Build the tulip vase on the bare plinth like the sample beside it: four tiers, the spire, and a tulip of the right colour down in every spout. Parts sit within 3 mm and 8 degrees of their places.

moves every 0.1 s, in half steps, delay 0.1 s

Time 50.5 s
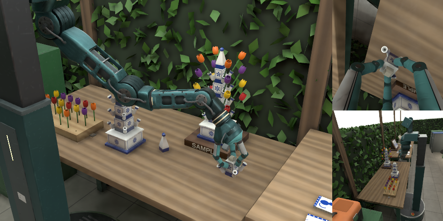C527 R556683507521598501427515567031t500481651i522513652m477513652e469633540

R500460500i480491490m519491491e500460500
R500460500i480491490m519491491e500462500
R500462500i480491490m519491491e498462501
R500464500i480491490m520491491e498462501
R500464500i480491490m520491491e498462501
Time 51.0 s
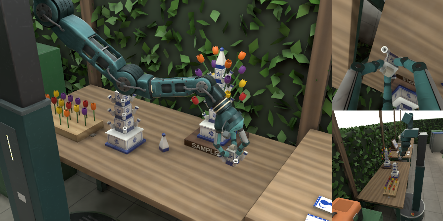C527 R556672507521598501427515567031t500481651i522513652m477513652e469622540

R500462500i480491490m520491491e498462501
R500458500i480491490m520492491e498462501
R498460501i480491490m520492491e498462501
R498460501i480492490m520492491e498460501
R500458500i480492490m520492491e500458500
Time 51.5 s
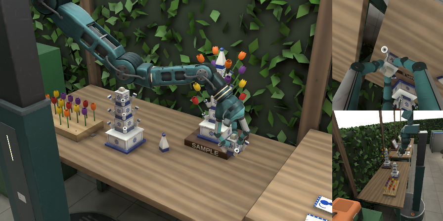C527 R556662507521598501427515567031t500481651i522513652m477513652e469612540

R500458500i480492490m520492491e500460500
R500460500i480492490m520492491e500462500
R500462500i480492490m520492491e498462501
R500460500i480492490m520492491e500462500
R500462500i480492490m520492491e498462501
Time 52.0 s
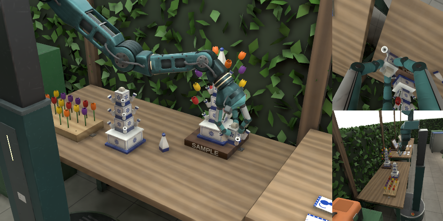C527 R556652507521598501427515567031t500481651i522513652m477513652e469601540

R500462500i480492490m520492491e498462501
R500464500i479492490m520492491e498462501
R500462500i479492490m520492491e498462501
R498462501i479492490m520492491e498462501
R498458501i479493490m520493491e498460501
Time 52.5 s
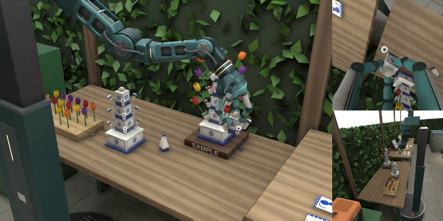C527 R556642507521598501427515567031t500481651i522513652m477513652e469591540

R500460500i479493490m520493491e500460500
R500466500i479493491m521493491e500462500
R500478500i479493491m521493491e498466501
R500488500i479493491m521493491e497478502
Ri479493490m521493491
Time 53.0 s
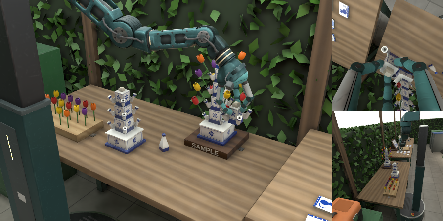C527 R556633507521598501427515567031t500481651i522513652m477513652e469581540

Ri479493491m521493491
Rt500509496i479493491m521493491
Ri479493491m521493491
Ri479493490m521493491
Ri479493490m521493491 B496500500
Ri479493490m521493491 B485500500
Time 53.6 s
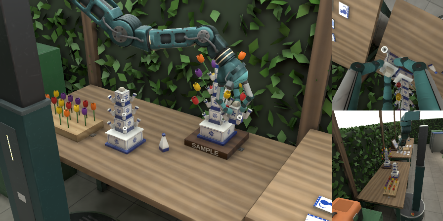C527 R556633507521598501427515567031t500481651i522513652m477513652e469580540

Ri479493490m521493491 B469500500
R494496495502500499500i479493490m521493491 B455500500
Ri478493490m521493491 B446500500
Ri478493490m521493491 B444500500
Ri478493490m521493491 B448500501
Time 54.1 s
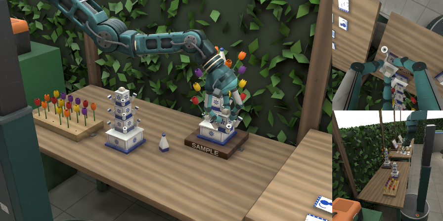C527 R544633491521598501427515567031t500481651i522513652m477513652e458580526

Ri478493490m521493491 B458500501
Ri478493490m521493491 B472500500
Ri478493490m521493491 B488500500
Ri478493490m521493491
Ri478493490m521493491
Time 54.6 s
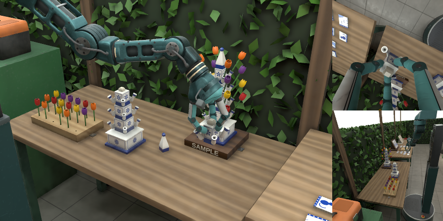C527 R534633478521598502427515567031t500481651i522513652m477513652e447580511

R502500503i478493490m521493491
Ri478493490m521493491
Ri478493490m521493491
Ri478493490m521493491
Rt500508496i478493490m521493491
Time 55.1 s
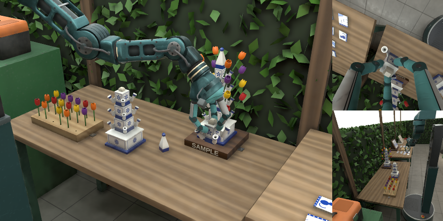C527 R534633479521598501427515567031t500481651i522513652m477513652e447580511

Ri478493490m521494491
Ri478493490m521494491
Ri478493490m521494491
R498500504i478493490m521494491
R497502517i478494490m521494491
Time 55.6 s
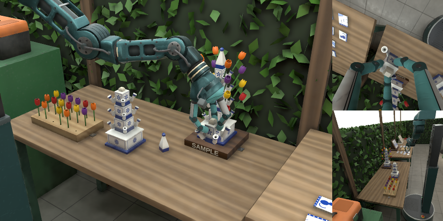C527 R535633479521598501427515567031t500481651i522513652m477513652e447580511

R495504539499498503500i478494490m521494491
R492508566499496506500i478494490m521494491
R487510591497494507500i478494490m522494491
R480512613497492507500t500508497i478494490m522494491
R474510622497492507500i478494490m522494491
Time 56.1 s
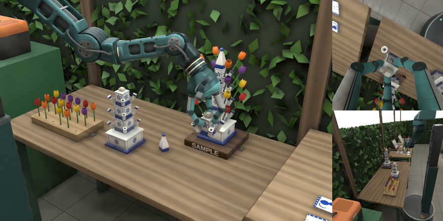C527 R532635495517598501424513564031t500481651i522513652m477513652e445585518

R466510625497494507500i478494490m521494491
R458506623497494507500i478494490m521494491
R451504620496494505500i478494490m522494491
R444502617i478494490m522494491
R438500615498496501500i478494490m522494491
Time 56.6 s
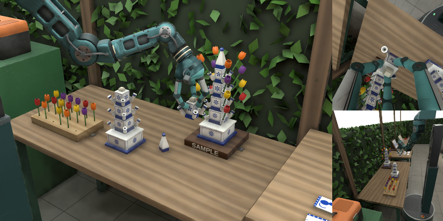C527 R522637527513599498420511559031t500481651i522513652m477513652e436593534

R430494610498496501500i478494490m522494491
R423490603498496501500i478494490m522494491
R416488598i478494490m522494491
R410486592499498498500i478494490m522494491
R403484585i478494490m522494491
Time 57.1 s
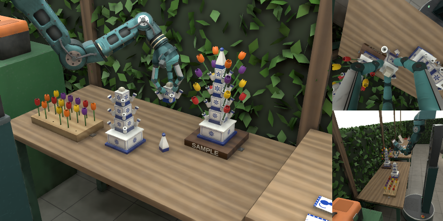C527 R501635556514599497419513557031t500481651i522513652m477513652e422601545

R399482578501500497500i478494490m522494491
R393478570504500495500i478494490m522494491
R389478561507500496500i478494490m522494491
R391480550508500497500i478494490m522494491
R400484538506500498500i478494490m522494491
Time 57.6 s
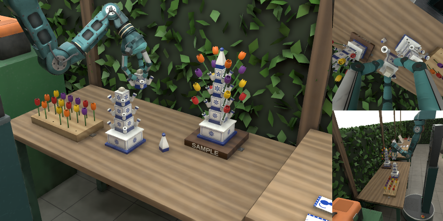C527 R473630575519598499419516557031t500481651i522513652m477513652e405606548

R419492526506500498500i478494490m522494491
R442502515506500498500t500507497i478494490m522494491
R467510508i477494490m522494491
R485512503i478494490m522494491
R497510502i478494490m522495491
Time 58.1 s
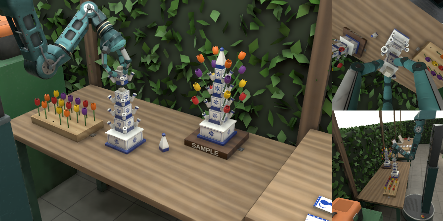C527 R457629580521598504420515558031t500481651i522513652m477513652e395609544

Ri478494490m522495491
Ri477494490m522494491
Ri477494490m522494491
Ri478495490m522495491
Ri478495490m522495491
Ri477495490m522495491
Ri477495490m522495491
Ri478495490m522495491
R502504499501502502500i478495490m522495491
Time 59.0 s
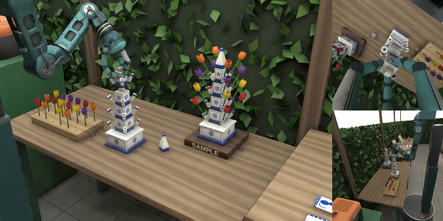C527 R457630580520598504420515558031t500481651i522513652m477513652e395609543

R501510497498504504500i478495490m522495491
R501516497498504504500i477495490m522495491
R500524500i478495490m522495490
R500526500i478495490m522495491
R499520498i478495490m522495491
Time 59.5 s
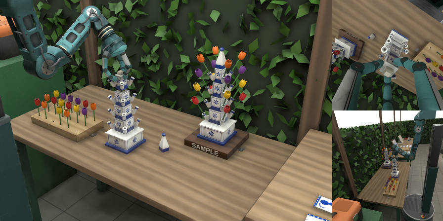C527 R457635580518598502421513559031t500481651i522513652m477513652e395609543

R499510498i478495491m522495491
Ri478495491m522495491
Ri478495490m522495491
R500500500i478495491m522495491
Ri478495491m522495491
Ri478495491m522495491
Ri478495491m522495491
Ri478495490m522495491
Ri478495490m522495491
Rt500503499i489497496m511497496
Rt500500501i500500501m501500500
Rt500499500i501500500m499500500
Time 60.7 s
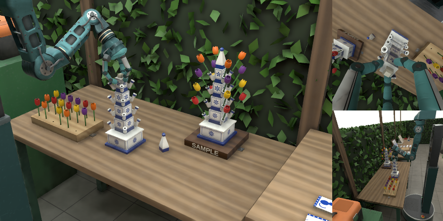C527 R457637580518598502421513559031t500481652i522513652m477513652e394609542

R500502500t500498500i501501500m499501500
Rt500498499i501501499
Rt500497500i502501500m498501500
Rt500489500i508504500m493504500
Rt500489501m492505500
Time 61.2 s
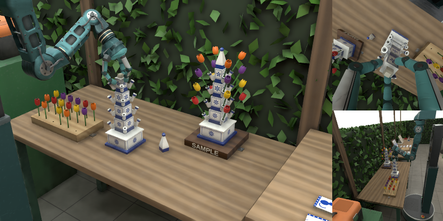C527 R457637580518598502421513559038t500477652i525514652m474515652e394609542

Rt500491501i504502500m495503500
Rt500496500m499500500
R500492500t500498500m503498500
R500480500
R503466498m502499500
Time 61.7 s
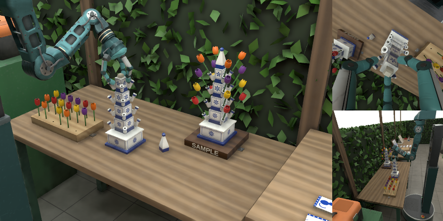C527 R457636580518598503421513559053t500466652i530517653m469518652e394609542

R508454494498500501500
R524458486
R546476476496498501500
R567510474498498504500
R583546483502498506500
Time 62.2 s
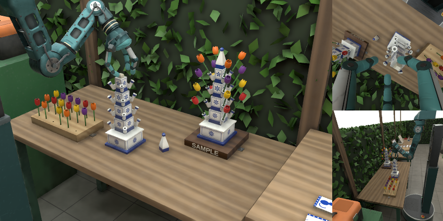C527 R464628576518598501420514558052t500466652i530517653m470517652e399608546

R585576490507496507500
R579598492511496505500
R570610489513494501500
R563616482514492495500
R556616476514490493500
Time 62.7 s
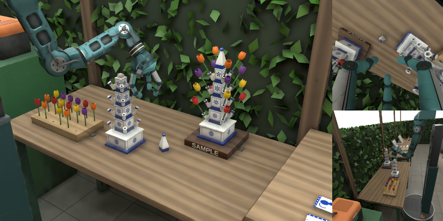C527 R484651573512599509417505556052t500466652i530517653m470517652e406607545

R553616474514488493500
R546608479515490494500
R534596486515494497500
R520576494512498499500
R509554499
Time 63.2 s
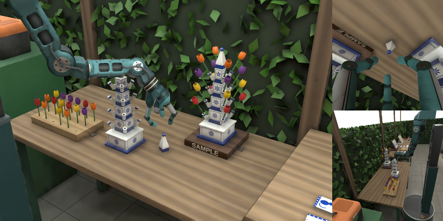C527 R496678568514597522413501549052t500466652i530517653m470517652e412605542

R501534502
R498520501502500499500
R498510501
R500504500
hold
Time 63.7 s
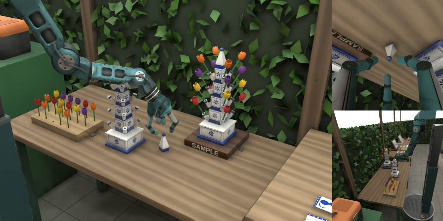C527 R497685568514596524413500549052t500466652i530517653m470517652e416604543

hold
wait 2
R499506498t500505500i495497500m505497500
R499512498t500511500i490494500m509495500
R499520498498500501500t500503499i495497499m504497499
R500526500t500501500i499499500m501499500
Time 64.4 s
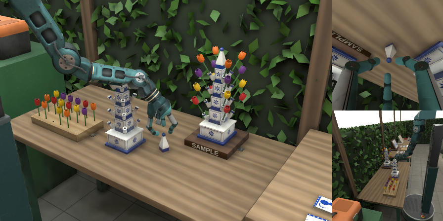C527 R497687568514596524413500549039t500473652i524514653m476514652e417604543

R500524500t500503500i497498500m503498500
R498518501t500506499i494496498m506497498
R500512500t500501500i499499500m501499500
Rt500501500i499499500m501499500
R499502498t500505499i493496498m507496498
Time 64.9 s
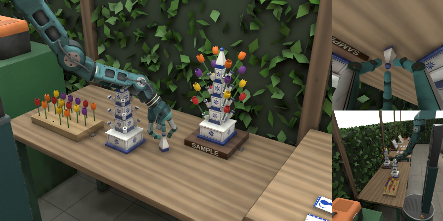C527 R497692568513596524413500549031t500475652i520512652m479512651e421602544

Rt500501501i499500501m500500501
Rt500503499i496498499m504498499
Rt500498501i503502502m497502502
Rm498501501
Ri503502501
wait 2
Rt500505500i495497500m504498500
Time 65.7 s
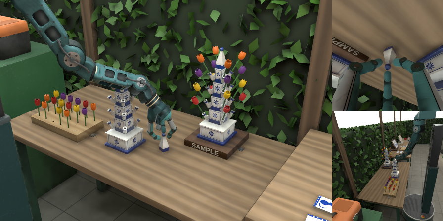C527 R497692567513596524413500549030t500477652i520512653m480511652e421602544

Ri495497500
Rt500505500i495497500m504497500
Rt500505500i495497500m505497500
Rt500505500i495497500
Rt500505500i495497500m505497500
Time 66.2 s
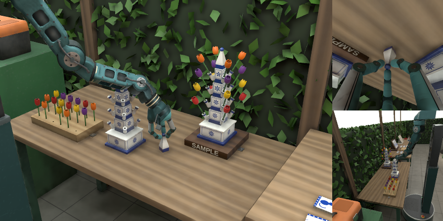C527 R497692567513596524413500549016t500484653i514508653m485508653e421602544

Rt500505500i495497500m505497500
Rt500502499i497498498m502499499
Rt500505497i493496495m506496496
R500502500t500507496i491495494m509495494
R500498500m508495495
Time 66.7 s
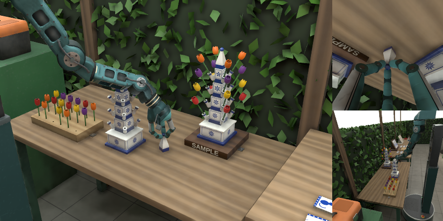C527 R497692567513596524413500549012t500486653i512507653m488507653e421602544

R500490500t500506497
R500476500
R499456503
R501430509499498498500
R502404518499496498500
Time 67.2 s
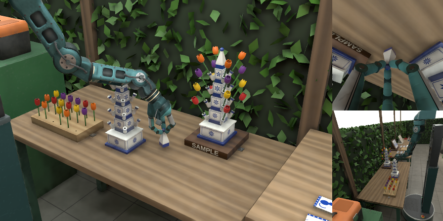C527 R497685568514596523413500549011t500486652i512507653m488507652e417603543

R501384526497494499500
R496376534496492498500t500507497i490494495m508495496
R486376536497492499500t500508496i489493494m510494495
R476376533497490499500t500509496
R465378531498488501500i489493494
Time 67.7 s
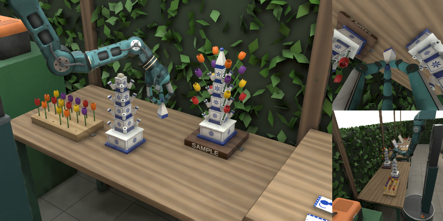C527 R495654575514597522410503544011t500486652i512507653m488507652e411606543

R455382526501488502500
R444384521502486503500
R434390516502482503500
R424396513502480503500
R415404507502478503500
